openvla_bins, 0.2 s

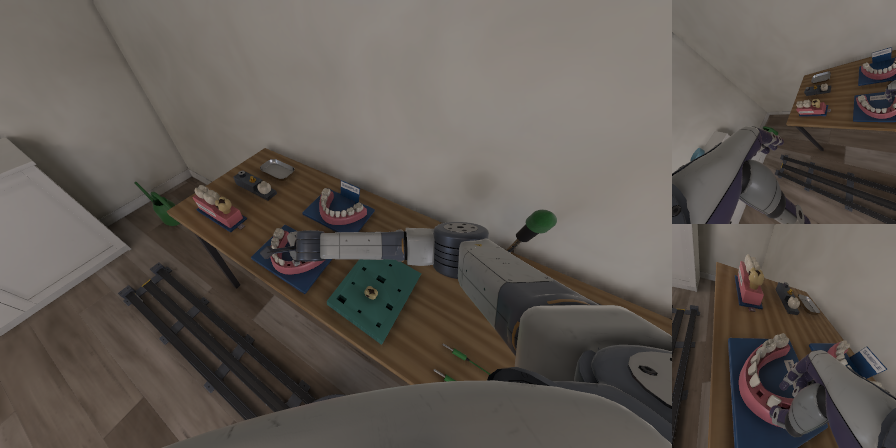R -133 108 768, -15 67 73, -29 -73 62, 13, tips 15 27 124, 15 67 126, 6 43 74, -10 40 66, -21 39 59. L -510 45 286, 0 65 76, 19 75 -64, 96, tips 15 12 123, 21 -106 124, 4 -106 125, -13 -107 122, -28 -104 102. Base. Head -11 50. Camera 745, 0 -65 -76

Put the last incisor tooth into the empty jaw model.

127 135 136 129 128 128 35 128 128 128 128 128 128 128 128 128 128 128 128 128 128 128 128 128 128 128 128 128 255 128 128 128 128 128 128 128 128 128 128 128 128 128 128 128 128 128 128 128 128
